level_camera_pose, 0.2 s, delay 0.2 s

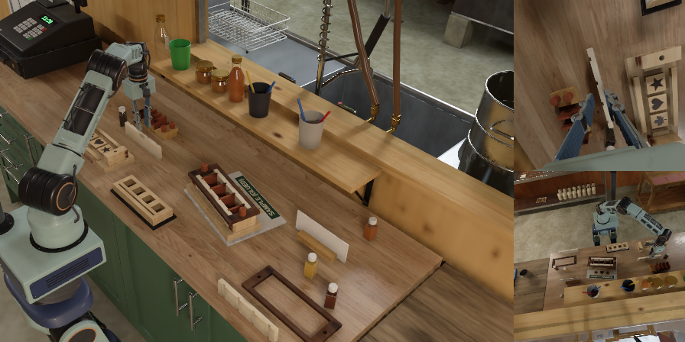R -369 1094 1674, 0 100 0, -73 0 -69, 25. Base. Camera 2103, 3 61 79, 100 -4 0
R408773668500600500427500431025 B500500500

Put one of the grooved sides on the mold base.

R406779669500600500427500432025
